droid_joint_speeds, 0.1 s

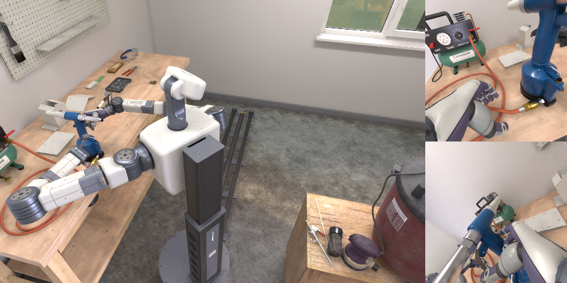R joints 71 -2 -70 41 143 -51 -1, 604 221 218, -62 76 -17, 78 63 0, 59, tips 16 -4 125, 15 97 126, 6 44 66, -10 40 59, -22 39 54. L joints 92 85 -109 133 36 -60 111, 476 329 104, 24 -31 -92, -80 -61 0, 57, tips 15 -11 125, 21 -82 125, 4 -83 125, -13 -83 121, -27 -86 109. Torso joints 736. Base. Camera -683 461 1116, 56 -50 -66, -66 -75 1

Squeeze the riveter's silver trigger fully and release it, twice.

[-0.01, 0.03, 0.00, 0.06, 0.00, 0.02, 0.02, 0.26, 0.001, -0.031, -0.015, -0.002, 0.031, -0.012, 0.000, 0.000, 0.020, 0.000, 0.000, 0.000, 0.005, -0.001, 0.011, 0.00, 0.00, 0.00, 0.02, -0.01, -0.02, 0.01, 0.41, 0.000, 0.000, 0.000, 0.000, 0.000, 0.000, 0.000, 0.000, 0.000, 0.000, 0.000, 0.000, 0.000, 0.000, 0.000, 0.000, 0.000, 0.000, 0.00]
